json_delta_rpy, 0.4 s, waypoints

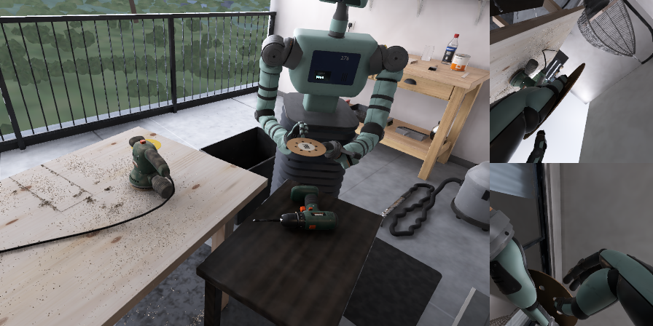R 440 -140 975, 100 0 8, -8 5 100, 21, tips 13 23 104, 18 56 105, 3 56 105. L 484 -124 1019, 14 -43 89, -31 84 45, 25, tips 46 -87 63, 23 -121 81, 3 -129 86. Camera 1412 -335 1434, -86 1 -51, -3 100 7

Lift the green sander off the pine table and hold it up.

{"right": {"position": {"x": -31.0, "y": -22.8, "z": -0.9}, "rotation": {"roll": 0.1, "pitch": 0.1, "yaw": 0.0}, "grip": 0.55, "thumb": {"thumb_x": 0.0, "thumb_y": -14.4, "thumb_z": 0.0}, "index": {"index_x": 0.0, "index_y": 14.4, "index_z": 0.0}, "middle": {"middle_x": 0.0, "middle_y": 14.7, "middle_z": 0.0}}, "left": {"position": {"x": -0.1, "y": 0.1, "z": 0.1}, "grip": 0.30, "thumb": {"thumb_x": 0.1, "thumb_y": -0.4, "thumb_z": 0.3}, "index": {"index_x": 0.1, "index_y": 0.0, "index_z": -0.1}}}
